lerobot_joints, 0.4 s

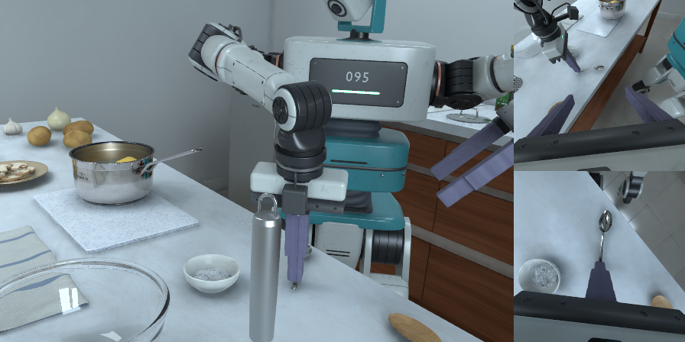R joints 104 6 -119 50 -56 86 -138, 564 -86 925, -14 2 -99, 9 100 1, 0. L joints 122 45 -123 85 -25 67 -75, 493 125 1061, -8 -69 -72, -99 11 0, 114. Torso joints 331. Camera 1238 -60 1294, -94 -13 -30, -15 99 4
{"right_j1.pos": 104.4, "right_j2.pos": 6.2, "right_j3.pos": -118.5, "right_j4.pos": 49.9, "right_j5.pos": -55.7, "right_j6.pos": 85.6, "right_j7.pos": -138.2, "right_grip.pos": 0, "left_j1.pos": 122.5, "left_j2.pos": 45.1, "left_j3.pos": -122.7, "left_j4.pos": 85.4, "left_j5.pos": -24.7, "left_j6.pos": 67.5, "left_j7.pos": -74.7, "left_grip.pos": 89, "t1.pos": 331.5}

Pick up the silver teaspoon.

{"right_j1.pos": 103.9, "right_j2.pos": 5.9, "right_j3.pos": -118.8, "right_j4.pos": 49.8, "right_j5.pos": -56.2, "right_j6.pos": 85.2, "right_j7.pos": -137.9, "right_grip.pos": 0, "left_j1.pos": 122.5, "left_j2.pos": 45.1, "left_j3.pos": -122.7, "left_j4.pos": 85.4, "left_j5.pos": -24.7, "left_j6.pos": 67.5, "left_j7.pos": -74.7, "left_grip.pos": 89, "t1.pos": 331.5}
